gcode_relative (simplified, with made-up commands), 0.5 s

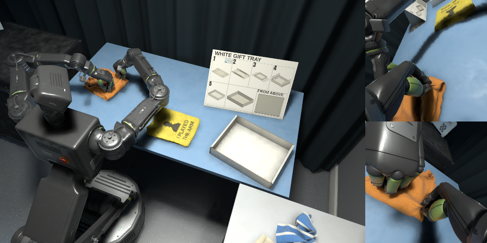R 545 49 840, 1 3 -100, 18 98 3, 0, tips 15 35 124, 21 49 125, 2 48 125, -13 47 122, -28 49 109. L 418 60 850, 0 1 -100, -52 85 1, 0, tips 14 -39 125, 21 -50 126, 4 -50 125, -13 -47 122, -27 -49 110. Base. Camera -430 -689 1892, 59 22 -78, 36 -93 1

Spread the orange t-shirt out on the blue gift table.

T1 G91 G1 X0.9 Y2.2 Z31.6 A-0.4 B0.4 C0.0 S0.0
T2 G91 G1 X0.5 Y3.1 Z15.5 A-0.4 B-0.2 C0.5 S0.0
